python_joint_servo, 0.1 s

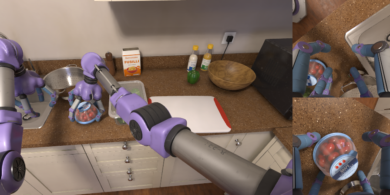R joints 65 -20 30 48 -110 7, 746 90 46, -2 37 -93, 68 69 26, 144, tips 0 -82 179, 82 0 179, 0 82 179, -82 0 179. L joints 58 1 60 115 155 20, 754 273 128, 5 0 -100, 5 100 1, 80, tips 0 50 179, 49 0 179, 0 -50 179, -50 0 179. Camera 100 -27 625, 72 -24 -65, -32 -95 0
right.servo_j([1.127, -0.349, 0.532, 0.838, -1.927, 0.115])
right.gripper.move(0.144)
right.move_thumb(0.000, -0.082, 0.179)
right.move_index(0.082, 0.000, 0.179)
right.move_middle(0.000, 0.082, 0.179)
right.move_ring(-0.082, 0.000, 0.179)
left.servo_j([1.016, 0.023, 1.049, 2.004, 2.700, 0.356])
left.gripper.move(0.080)
left.move_thumb(0.000, 0.050, 0.179)
left.move_index(0.049, 0.000, 0.179)
left.move_middle(0.000, -0.050, 0.179)
left.move_ring(-0.050, 0.000, 0.179)

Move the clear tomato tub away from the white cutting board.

right.servo_j([1.040, -0.336, 0.670, 0.941, -1.923, 0.148])
right.move_index(0.081, 0.000, 0.179)
left.move_index(0.050, 0.000, 0.179)
